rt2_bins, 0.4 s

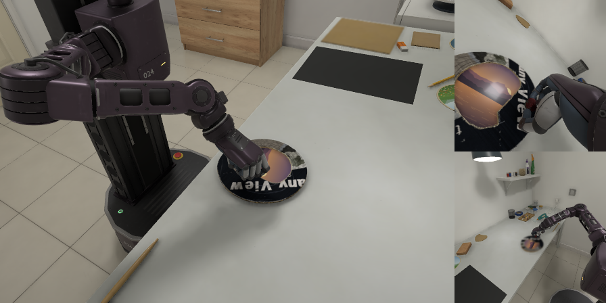R 532 -178 39, 0 0 -100, 100 8 0, 12, tips 14 21 90, 14 55 91, 5 36 60, -8 34 54, -18 33 49. Camera 778 -579 547, -43 59 -68, 84 54 -6

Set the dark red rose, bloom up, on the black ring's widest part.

0 127 128 126 128 127 128 219 128 128 128 128 128 128 128 128 128 128 128 128 128 128 128
